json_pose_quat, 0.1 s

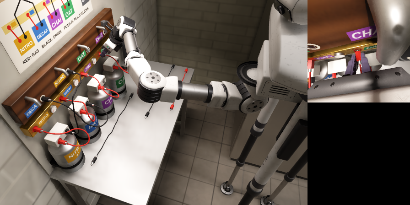R 931 -162 326, 65 1 -76, 0 -100 -1, 15. Base. Camera 357 671 987, 25 -64 -73, -95 -32 -4
{"arm": {"position": [0.931, -0.162, 0.326], "rotation": [0.007, -0.938, 0.004, -0.346], "gripper": 0.015}, "base": [0.000, 0.000, 0.000]}

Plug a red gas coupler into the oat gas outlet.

{"arm": {"position": [0.942, -0.162, 0.326], "rotation": [0.006, -0.936, 0.004, -0.351], "gripper": 0.000}}
